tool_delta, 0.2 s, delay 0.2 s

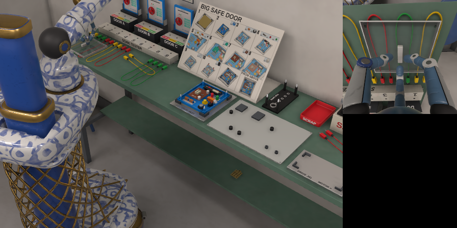R -425 1030 1929, 0 100 1, -27 0 96, 26, tips 0 -26 146, 16 9 145, -16 9 145. Base. Camera 1061, -1 61 79, 100 2 0

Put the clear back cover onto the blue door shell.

R500500511500500499494t500506501i499500502m502499501 B500500500
